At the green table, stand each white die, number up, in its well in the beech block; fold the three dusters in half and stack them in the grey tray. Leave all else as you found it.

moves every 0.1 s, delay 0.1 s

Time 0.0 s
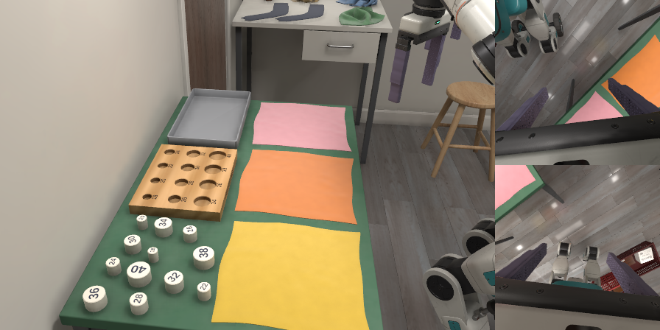C533 R634605560500600500574500567128e697556598 L594611494500600500426500433128e601562421

hold
B500500502
B500500509
B500500518
B500500528
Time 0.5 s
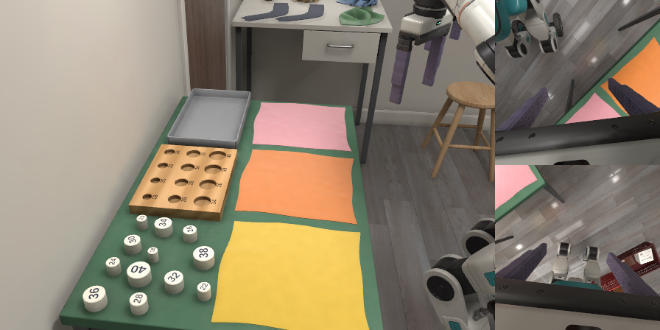C533 R633605558500600500572500569128e694556597 L595611491500600500428500431128e603562418

L500500499 B500500536
B500500544
R500500499 B500500551
B500500558
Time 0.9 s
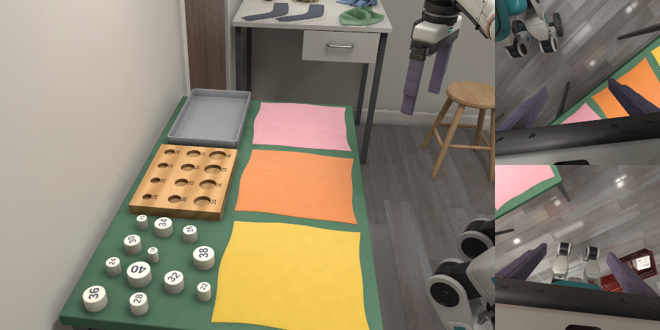C533 R626605548500600500562500578128e681556595 L597611476500600500438500422128e614562405

R499500499 B500500564
L500500499 B500500569
B500500574
B500500577
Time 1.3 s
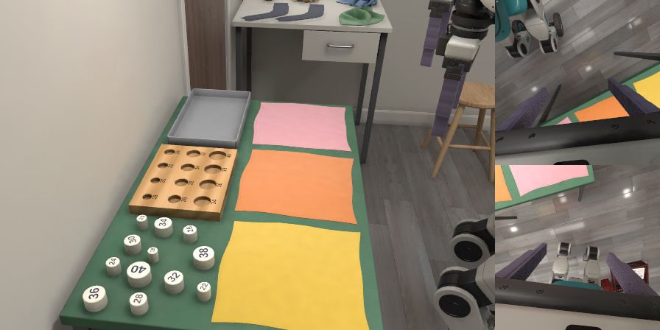C533 R617605530500600500545500590128e661556588 L604611454500600500455500410128e636562388

B500500579
B500500580
B500500580
B500500579
